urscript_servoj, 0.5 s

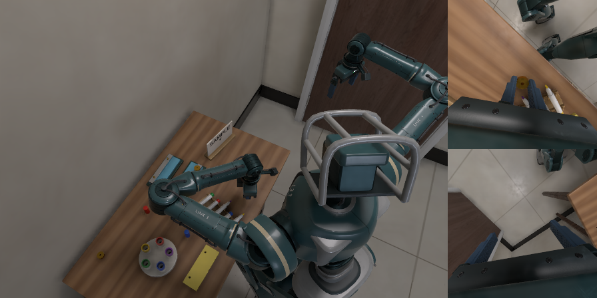R joints -3 113 14 102 115 -95 16, 367 -445 244, 0 0 -100, 0 100 0, 110. L joints 98 30 -102 133 90 -79 155, 286 73 66, 1 0 -100, -80 60 -1, 24. Torso joints 297. Base. Camera -98 441 1158, 46 -31 -83, -58 -81 -2
servoj([-0.0509, 1.9786, 0.2420, 1.7777, 2.0087, -1.6562, 0.2867]) # right
rq_move(0) # right
servoj([1.7156, 0.5216, -1.7778, 2.3156, 1.5621, -1.3874, 2.7133]) # left
rq_move(200) # left
set_torso([0.297])
set_base([0.000, 0.000, 0.0000])

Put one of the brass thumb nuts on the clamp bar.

servoj([1.7451, 0.7196, -1.7584, 2.0059, 1.6554, -1.4472, 2.7278]) # left
rq_move(225) # left
